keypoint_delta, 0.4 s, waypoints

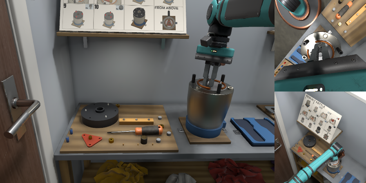R 250 239 630, -9 98 -15, -86 0 51, 11. Base. Camera 451, 1 41 91, 100 -3 0

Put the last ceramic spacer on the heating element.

R500501500513500492487500507
